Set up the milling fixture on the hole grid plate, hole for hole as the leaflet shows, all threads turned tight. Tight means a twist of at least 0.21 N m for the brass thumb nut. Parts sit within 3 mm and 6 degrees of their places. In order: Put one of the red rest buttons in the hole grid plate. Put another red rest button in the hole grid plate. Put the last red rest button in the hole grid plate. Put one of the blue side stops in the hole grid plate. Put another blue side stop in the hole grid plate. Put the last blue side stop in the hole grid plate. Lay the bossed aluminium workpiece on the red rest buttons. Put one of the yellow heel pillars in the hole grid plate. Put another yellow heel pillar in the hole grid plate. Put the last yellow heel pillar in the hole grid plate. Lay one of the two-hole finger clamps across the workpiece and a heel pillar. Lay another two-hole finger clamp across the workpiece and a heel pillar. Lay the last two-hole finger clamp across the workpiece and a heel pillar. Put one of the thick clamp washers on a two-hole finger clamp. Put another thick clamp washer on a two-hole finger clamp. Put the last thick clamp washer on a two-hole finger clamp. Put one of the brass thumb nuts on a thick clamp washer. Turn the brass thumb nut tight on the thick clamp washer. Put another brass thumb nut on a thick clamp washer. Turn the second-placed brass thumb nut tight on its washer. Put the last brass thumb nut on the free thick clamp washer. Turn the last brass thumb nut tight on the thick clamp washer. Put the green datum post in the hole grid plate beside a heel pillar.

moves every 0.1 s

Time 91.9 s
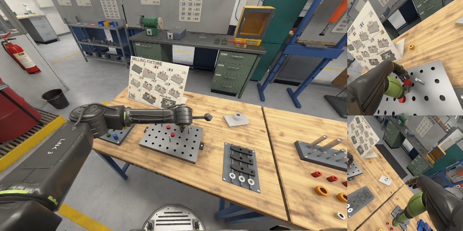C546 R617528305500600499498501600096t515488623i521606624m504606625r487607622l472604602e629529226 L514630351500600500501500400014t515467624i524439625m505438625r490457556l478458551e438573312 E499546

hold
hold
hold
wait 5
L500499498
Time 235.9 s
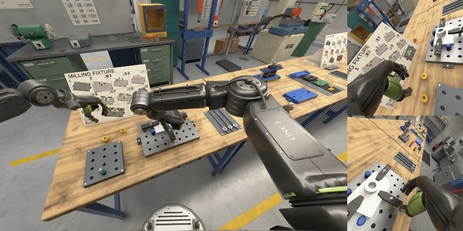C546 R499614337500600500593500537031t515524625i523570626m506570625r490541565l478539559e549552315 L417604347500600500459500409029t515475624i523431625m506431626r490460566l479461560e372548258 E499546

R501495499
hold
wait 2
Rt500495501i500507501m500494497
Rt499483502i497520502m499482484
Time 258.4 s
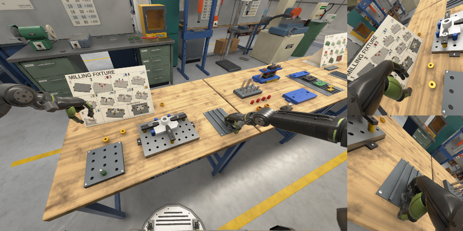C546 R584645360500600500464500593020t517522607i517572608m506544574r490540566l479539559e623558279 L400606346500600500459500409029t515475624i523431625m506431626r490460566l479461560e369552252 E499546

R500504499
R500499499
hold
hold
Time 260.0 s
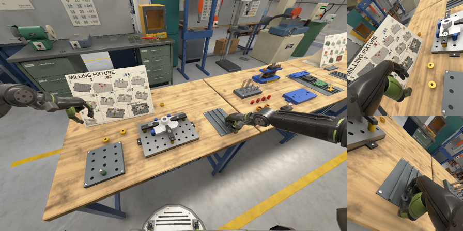C546 R584645359500600500464500593013t518527607i518566608m506544574r490540566l479539559e623558279 L400606346500600500459500409029t515475624i523431625m506431626r490460566l479461560e369552252 E499546

Rt500502500i501495500
Rt500503500i501495500
Rt500500499i500499499
R500500499t500502498i500497498m500500498r500500498l500500499
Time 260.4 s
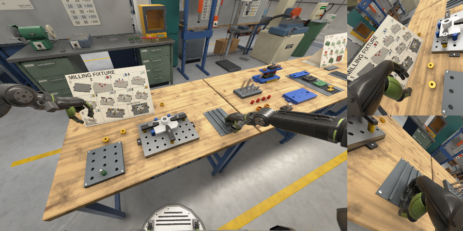C546 R584645360500600500464500593010t517528607i518562608m506543574r490540566l479539559e623558279 L400606346500600500459500409029t515475624i523431625m506431626r490460566l479461560e369552252 E499546

Rt500503498i500497498m500500497r500500497l500500497
R500497499t500504499i500496499m500500497
R500492499m500500497r500500497
R497485500i501495498m500500497r500500497l501501498
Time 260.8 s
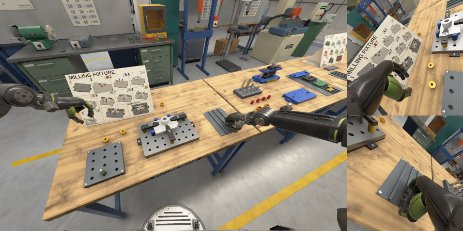C546 R584644359500600500463500593010t517529607i518563608m506544570r490540563l479539557e624557278 L400606346500600500459500409029t515475624i523431625m506431626r490460566l479461560e369552252 E499546

R491479500m500500497l501501498
R479477501m500500497r500500497l500501498
R465478503
R456481505m500500497r500501498l500500498
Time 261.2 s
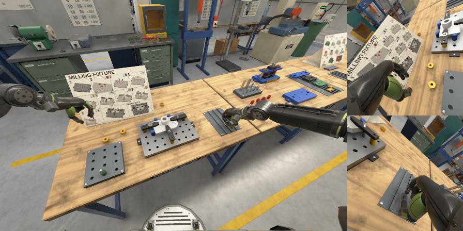C546 R575635361500600500464500593009t517529607i518563608m506544567r490540560l479541554e622555280 L400606346500600500459500409029t515475624i523431625m506431626r490460566l479461560e369552252 E499546

R452484506e482492524
R450485505e479493526
R448486505m500501499r499501499l500501499e476496527
R448487505e472495528
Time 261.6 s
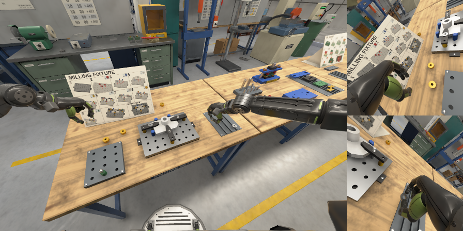C546 R553629363500600500463500593010t517529607i518563608m506544565r490541558l479541553e614552291 L400606346500600500459500409029t515475624i523431625m506431626r490460566l479461560e369552252 E499546

R448487505501500500500e470495527
R449486505e469496525
R449487505e465496525
R450489505e463495523
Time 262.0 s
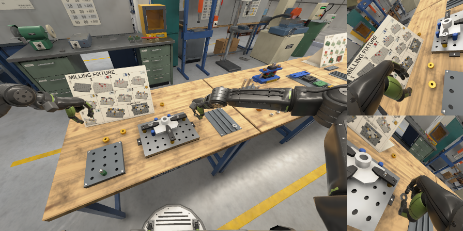C546 R530623366500600500463500593010t517529607i518563608m506545564r490542558l478541552e600550302 L400606346500600500459500409029t515475624i523431625m506431626r490460566l479461560e370552252 E499546

R451492505e460498522
R457496504e465501517
R466502503e470504513
R479508502
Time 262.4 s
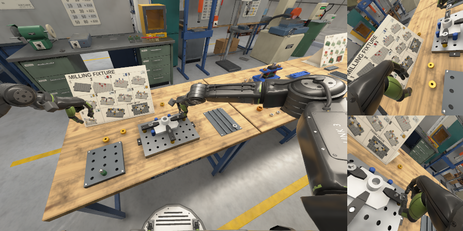C546 R511622368501600500463500593010t517529607i518563608m506545564r490542558l478541552e585549310 L400606346500600500459500409029t515475624i523431625m506431626r490460566l479461560e370552251 E499546

R492511500
R500511499
R502509499
R501505499
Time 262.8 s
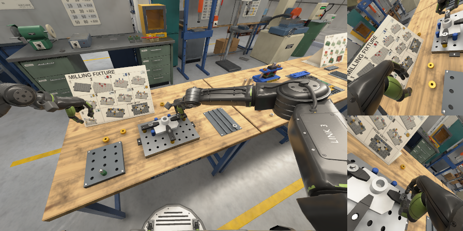C546 R508627368500600500463500593010t517529607i518563608m506545564r490542558l478541552e582553311 L400605346500600500459500409029t515475624i523431625m506431626r490460566l479461560e370552251 E499546

hold
hold
hold
hold
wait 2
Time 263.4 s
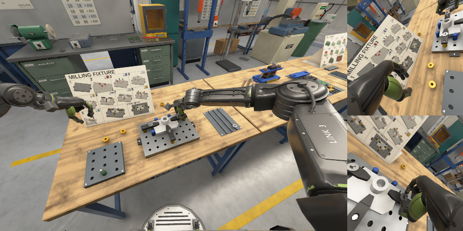C546 R508627368500600500463500593010t517529607i518563608m506545564r490542558l478541552e582553311 L400605346500600500459500409029t515475624i523431625m506431626r490460566l479461560e370552251 E499546

R502499499
hold
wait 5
R501499500
R502500501
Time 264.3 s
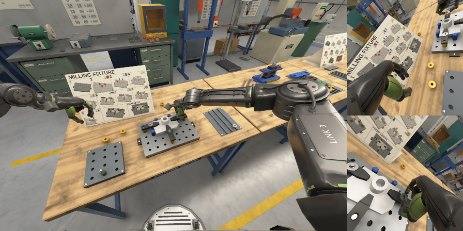C546 R508627369500600500463500593010t517529607i518563608m506545564r490542558l478541552e582553311 L400605346500600500459500409029t515475624i523431625m506431626r490460566l479461560e370552251 E499546

hold
R501501499
R501502499
hold
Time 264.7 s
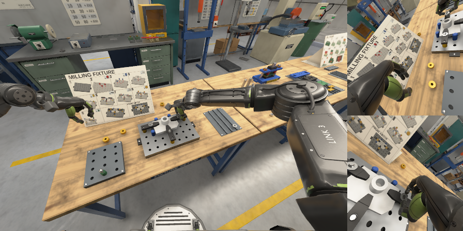C546 R508628369500600500463500593010t517529607i518563608m506545564r490542558l478541552e582554311 L400605346500600500459500409029t515475624i523431625m506431626r490460566l479461560e370552251 E499546

R501501499
R501501499
R501502499
R501503499
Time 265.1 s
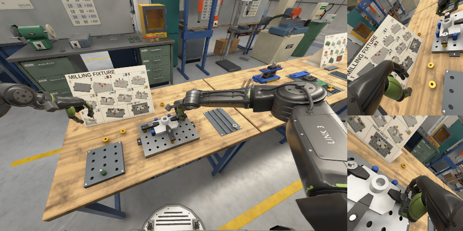C546 R508630369500600500463500593010t517529607i518563608m506545564r490542558l478541552e582555311 L400605346500600500459500409029t515475624i523431625m506431626r490460566l479461560e370552251 E499546

R501503499
R501503499
R501502499
hold
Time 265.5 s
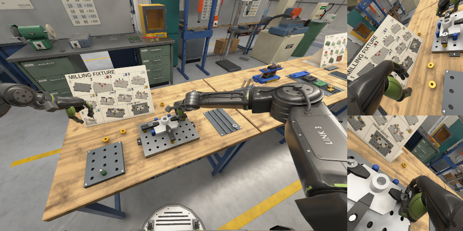C546 R508631369500600500463500593010t517529607i518563608m506545564r490542558l478541552e582556312 L400605346500600500459500409029t515475624i523431625m506431626r490460566l479461560e370552251 E499546

hold
hold
R501500499
R501501499
hold
R501499499
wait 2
Rt501503498r500501499
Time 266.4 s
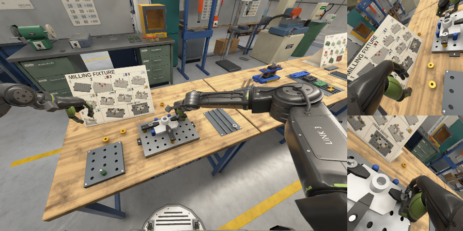C546 R508631369500600500463500593010t517529607i518563608m506545564r490542558l478541552e582556312 L400605346500600500459500409029t515475624i523431625m506431626r490460566l479461560e370552252 E499546

hold
hold
Rt500502499i500497499
Rt500501500i500499500
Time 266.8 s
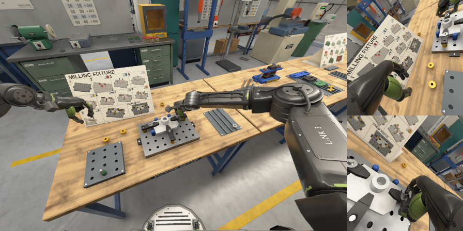C546 R508631369500600500463500593010t518529607i518563608m506545564r490543557l478541552e582556312 L400605346500600500459500409029t515475624i523431625m506431626r490460566l479461560e370552252 E499546

Rt499498500i500502500
Rt499496501i500504500
Rt499493500i499508500m500500501r500499501l500500501
Ri499508499m500499505r500498504
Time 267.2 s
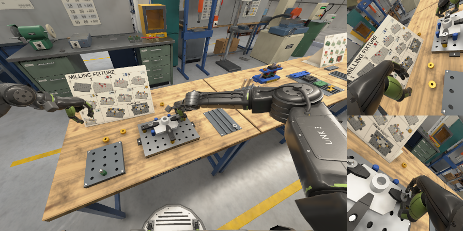C546 R508631369500600500463500593018t517524607i517569608m506545565r490542558l478541552e582556312 L400605346500600500459500409029t515475624i523431625m506431626r490460566l479461560e370552251 E499546

Rt499497499m500500506r500499504l501497503
Ri500502500m500500506l500499503
R501496499m500500505r500500502
R501488499m500499504r500500502l500500502
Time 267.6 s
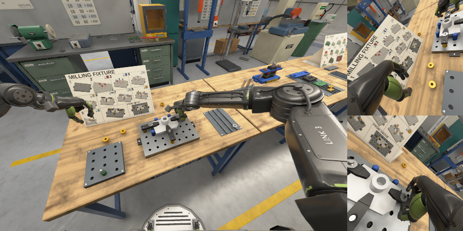C546 R508630369500600500463500593021t516522607i517572608m506544572r490541562l478540556e582555312 L400605346500600500459500409029t515475624i523431625m506431626r490460566l479461560e370552251 E499546

R503481498500500501500r500500502
R507480498r500500502l500500502
R514483498r500500502l500500502
R528489497r500500502
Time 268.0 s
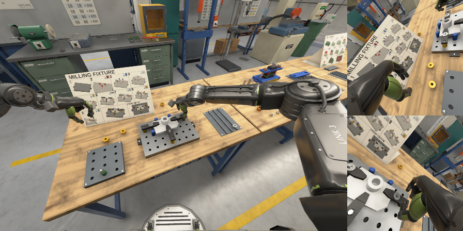C546 R513623369500600500463499593021t516522607i517572608m506543574r490541564l478540558e586552310 L400605346500600500459500409029t515475624i523431625m506431626r490460566l479461560e370552251 E499546

R540495496l501500501e528494487
R548501495r500499501l501500501
R550503495r500499501
R551506495
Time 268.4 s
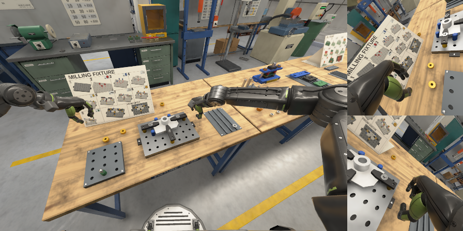C546 R533623367499600500463499593021t516522607i517572608m506543574r490540566l479540559e600551302 L400605346500600500459500409029t515475624i523431625m506431626r490460566l479461560e370552252 E499546

R551508495e530503478
R552508495e527500477
R552507495
R552508494
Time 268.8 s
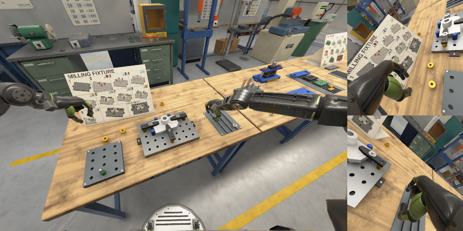C546 R556626365499600500463499593021t516522607i517572608m506543574r490540566l479540559e614551291 L400604346500600500459500409029t515475624i523431625m506431626r490460566l479461560e369551251 E499546

R551506495
R551508495e518502478
R551509496
R549511496
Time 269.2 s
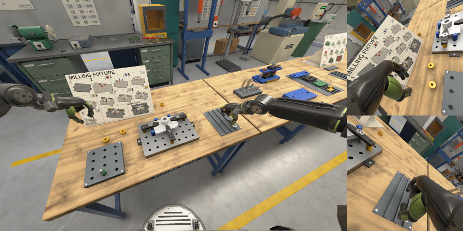C546 R578632364499600500464499593021t516522607i517572608m506543574r490540566l479540559e622554281 L400606346500600500459500409029t515475624i523431625m506431626r490460566l479461560e369552252 E499546

R545514495
R536514496
R526516497
R513515498
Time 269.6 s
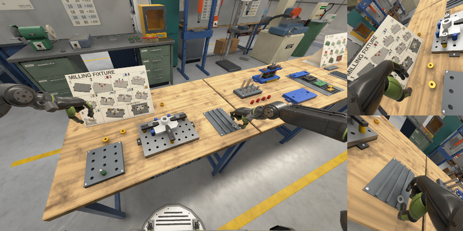C546 R592639363499600500464499593021t516522607i517572608m506543574r490540566l479540559e625558276 L400605346500600500459500409029t515475624i523431625m506431626r490460566l479461560e369552252 E499546

R504512499
R500508500
R500505499
hold
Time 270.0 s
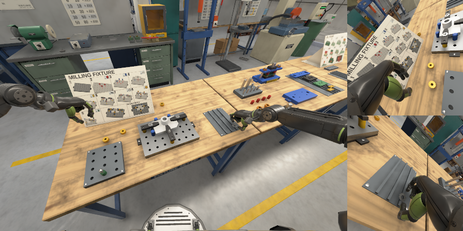C546 R593642363499600500464499593021t516522607i517572608m506543574r490540566l479540559e625560276 L400606346500600500459500409029t515475624i523431625m506431626r490460566l479461560e369552252 E499546

hold
R500499499
hold
hold
R499499499
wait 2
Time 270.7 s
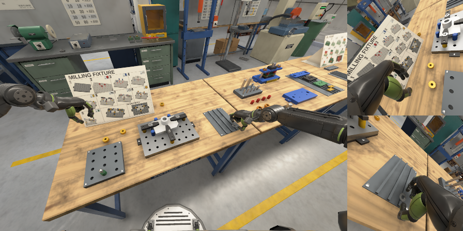C546 R593642363499600500464499593021t516522607i517572608m506543574r490540566l479540559e625560276 L400606346500600500459500409029t515475624i523431625m506431626r490460566l479461560e369552252 E499546

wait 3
R500500499
R499502500499500499500
R499503500
R499503499500500500500
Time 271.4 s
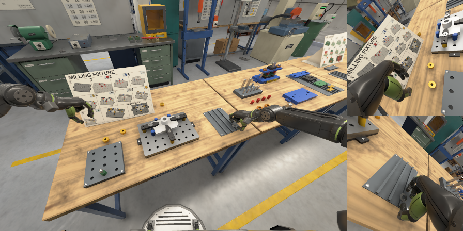C546 R592644363500600500464501593021t516522607i517572608m506543574r490540566l479540559e624560277 L400606346500600500459500409029t515475624i523431625m506431626r490460566l479461560e369552252 E499546

R500504499
R500504499
R500503499e498498503
R500503499
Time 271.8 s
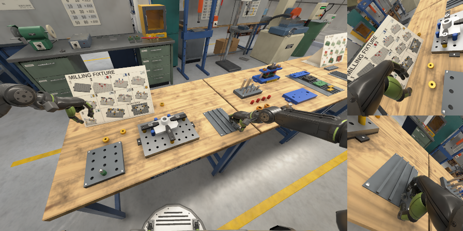C546 R592645363500600500464500593021t516522607i517572607m506543574r490540566l479540559e624560278 L400606346500600500459500409029t515475624i523431625m506431626r490460566l479461560e369552252 E499546

R500499499
hold
Ri499501500
hold
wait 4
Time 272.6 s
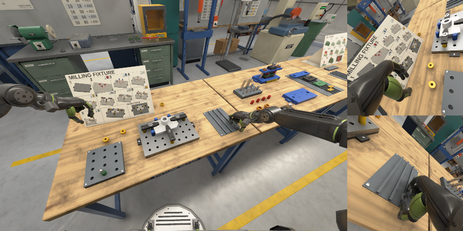C546 R592645363500600500464500593021t516522607i517572607m506543574r490540566l479540559e624560278 L400606346500600500459500409029t515475624i523431625m506431626r490460566l479461560e369552252 E499546

hold
Rt501505500i500495501
hold
Ri501495500
Ri501495500
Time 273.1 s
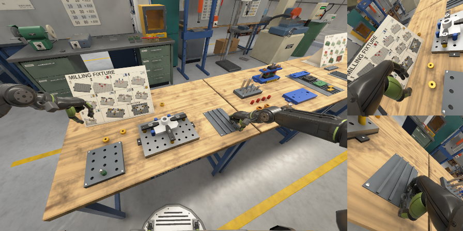C546 R592645363500600500464500593014t517526607i517567608m506543574r490540566l479540559e624560278 L400606346500600500459500409029t515475624i523431625m506431626r490460566l479461560e369552252 E499546

Rt500501500i501495500
Rt500497500i501495500
Ri500495500
Rt500500499i500499500
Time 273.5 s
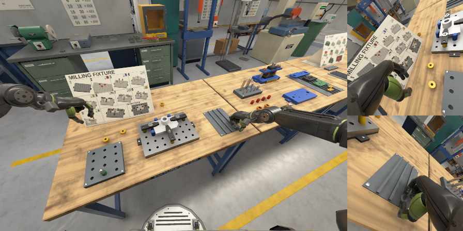C546 R592645363500600500464500593013t517524607i518561608m506543574r490540566l479540559e624560278 L400606346500600500459500409029t515475624i523431625m506431626r490460566l479461560e369552252 E499546

Rt500504499i500498499m500500499r500500499l500500499
Rt500506498i500498498m500500497r500500497l500500497
R500496499t500505499i500496498
R500492499t500503499m500500497r500500497
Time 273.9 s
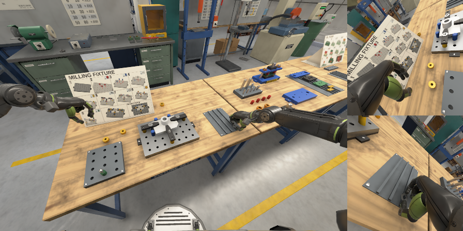C546 R592644363500600500464500593010t517528607i518563608m506543571r490540563l478540557e624560278 L400606346500600500459500409029t515475624i523431625m506431626r490460566l479461560e369552252 E499546

R497486498501501500500m500500497r500500497l501501498
R492481497501504500500i501496499m500500497l501501498
R481479495500508500500t500501499i501497499m500500497r500501498l500501498
R467480492499510500500m500501498
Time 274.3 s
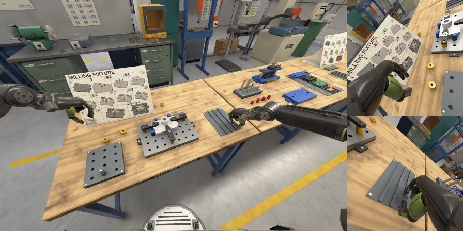C546 R586637362500600500471500596010t517528607i518563608m506543567r490540560l479541554e625556276 L400606346500600500459500409029t515475624i523431625m506431626r490460566l479461560e369552252 E499546

R458483490500510500500r500501499
R453485490501510500500m500500501
R451488489500512500500i500496498m500500501
R450489489500514500500
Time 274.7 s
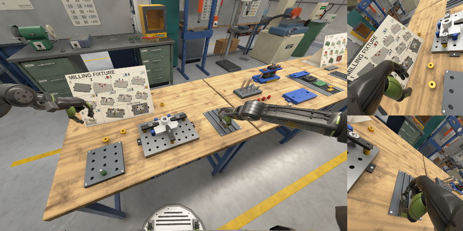C546 R565631357501600500488500599010t517528607i518563608m506544568r490541560l478541554e622556281 L400606346500600500459500409029t515475624i523431625m506431626r490460566l479461560e369552252 E499546

R450489489500515501500t500503499i501494498m500500499r500501499
R450490488500516501500m500500498l500500499
R449490488500517500500t500503498r500501498e465499536
R449490488500517500500m500501498e459498537
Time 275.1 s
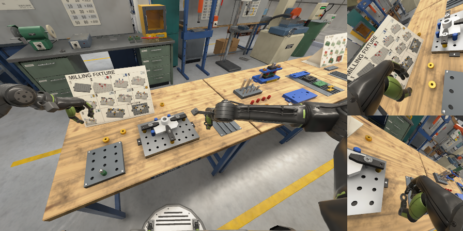C546 R543627352500600500513500599010t517528607i518563609m506544566r490542558l478541553e610557295 L400606346500600500459500409029t515475624i523431625m506431626r490460566l479461560e369552252 E499546

R450490488500517500500l501500499e454497535
R450491487500517500500e448500533
R450489488500515500500e446500528
R451491487499512500500e447503523
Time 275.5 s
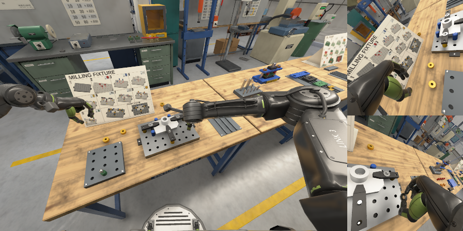C546 R520623347500600500536500593010t517529607i518563609m506545565r490542558l479541552e589556309 L400606346500600500459500409029t515475624i523431625m506431626r490460566l479461560e370552252 E499546

R452492488500511500500e447504518
R453495489500511501500e446503514
R460499490500510501500
R469504492500509500500
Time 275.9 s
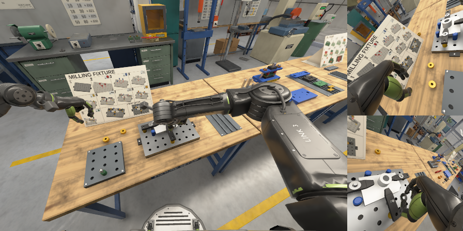C546 R501621343500600500550500586010t517529607i518563609m506545565r490542558l479541552e566557315 L400605346500600500459500409029t515475624i523431625m506431626r490460566l479461560e370552252 E499546

R481510494500507500500
R493512497500504500500
R500511499
R502508500t500501499i500496498m500499501l500500501
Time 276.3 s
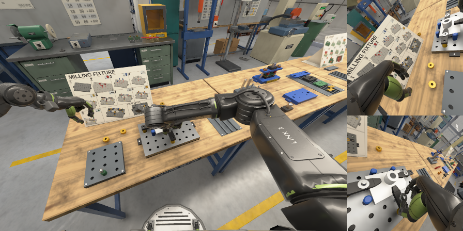C546 R498626342500600500555500584010t517529607i518563609m506545565r490542558l479541552e559562315 L401605346500600500459500409029t515475624i523431625m506431626r490460566l479461560e370551252 E499546

R501505499m500499502r500500501
Rr500500502l500500502
Rm500500502
hold
hold
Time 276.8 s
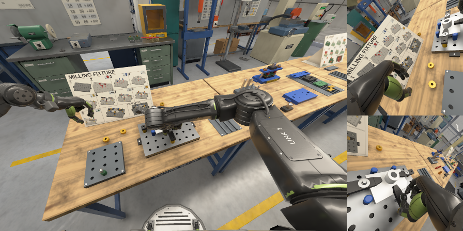C546 R497627342500600500555500584010t517528607i518563609m506544568r490542560l478541554e559563315 L401605346500600500459500409029t515475624i523431625m506431626r490460566l479461560e370551252 E499546

hold
R502499499501501500500
R502498499
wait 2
R502499499
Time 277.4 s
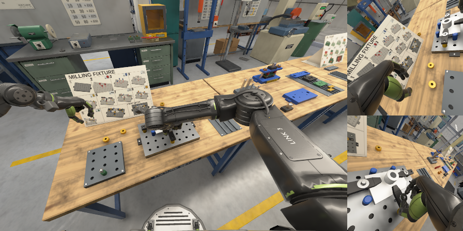C546 R498627342500600500556500583010t517528607i518563609m506544568r490542560l478541554e559563315 L401605346500600500459500409029t515475624i523431625m506431626r490460566l479461560e370551252 E499546

hold
hold
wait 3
R501499500
R502500500
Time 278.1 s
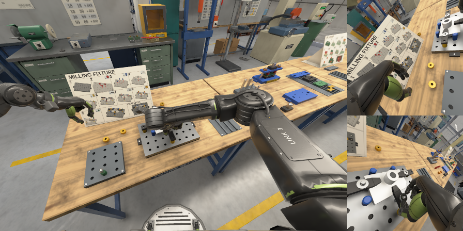C546 R498627342500600500556500583010t517528607i518563609m506544568r490542560l478541554e559563315 L401605346500600500459500409029t515475624i523431625m506431626r490460566l479461560e370551252 E499546

R502501500
R502502500
R501501499t499501498i501495497r500499501l500499500
R501501499
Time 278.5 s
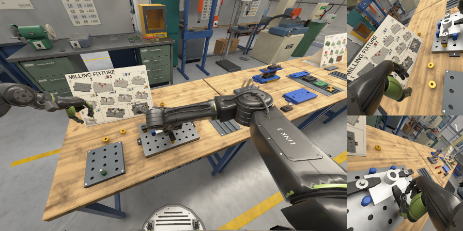C546 R498628342500600500556500583010t517528607i518562608m506544568r490541560l478540555e559563315 L401605346500600500459500409029t515475624i523431625m506431626r490460566l479461560e370552252 E499546

R501502499
hold
R501502499
R501504499
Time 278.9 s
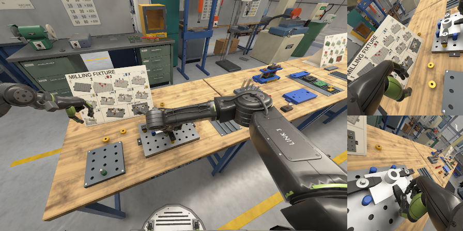C546 R498630342500600500555500583010t517528607i518562608m506544568r490541561l478540554e559564315 L401605346500600500459500409029t515475624i523431625m506431626r490460566l479461560e370551252 E499546

R502504499
R502504499
hold
R501501499
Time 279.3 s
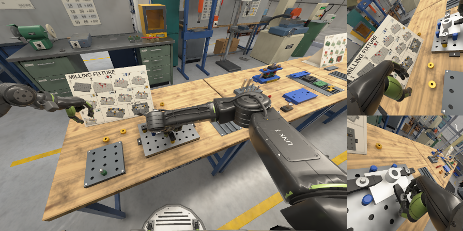C546 R498631342500600500556499583010t517528607i518562608m506544568r490541561l478540554e559565315 L401605346500600500459500409029t515475624i523431625m506431626r490460566l479461560e370551252 E499546

R501499499
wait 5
Rt500501499i501498499 Lt500505500i500495500m500495499
Rt500501500i500499500
Rt500498500i500502500 Lm500496500
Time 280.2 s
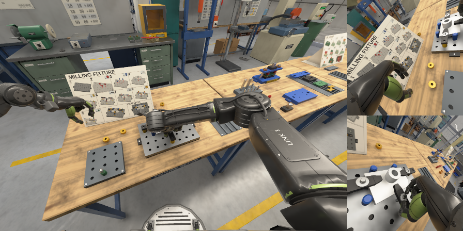C546 R498631342500600500556500583010t517528607i518562608m506544568r490541561l478540554e559565315 L401605346500600500459500409037t515479624i524427625m506427625r490460566l479461560e370552252 E499546

Rt499495501i499504500
Rt499492501i499510500m500500501r500500501l500500501
Rt500496500m500500504r500500502l500500502
Rm500500505r500499503l500500503
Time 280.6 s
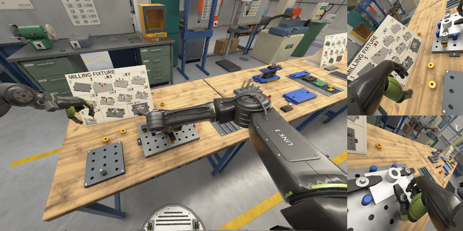C546 R498631342500600500556500583021t516521607i517571608m506544570r490541562l478540556e559565315 L401605346500600500459500409039t515480624i524426625m506426625r490460566l479461560e370551252 E499546

Rr500499503l500500502
R501495499t500500499m500500503r500500502l500500502 L503502498500498500500
R501487499r500500502 L507510496500494500500
R504480499500498501500l501500501 L511519494500488501500
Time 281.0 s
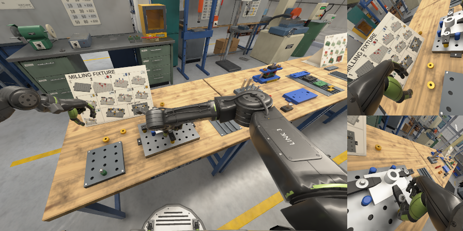C546 R498628342500600500555500583021t516522606i517572608m506544574r490540565l478540558e559564315 L402609346500600500465500406039t515480624i524426625m506426625r490460566l479461560e370552251 E499546

R509478499500495501500l501499501 L515526491500480501500
R516479500500492500500 L517529490500474501500
R529481502500488500500 L516528491500470500500e501509510
R541483503500486500500l500500501e550483491 L514525493500467500500e503509517
